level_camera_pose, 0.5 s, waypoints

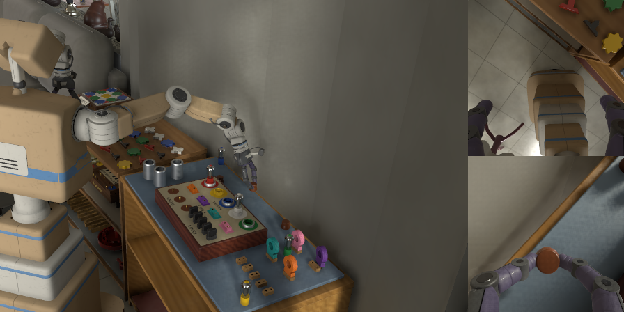R 137 1011 1735, 37 92 -14, -35 0 -94, 20, tips 0 -17 146, 0 20 146. L -627 824 1920, 0 100 0, 97 0 -23, 126, tips 0 75 146, 0 -74 147. Base. Camera 1079, 3 46 89, 100 -6 0
R534753684537592486465500406020t500500500i500500500 L343706730500600500597500477126t500500500i500500500 B500500500

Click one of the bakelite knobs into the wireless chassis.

R517740670530592475438500422005t500529484i500457474
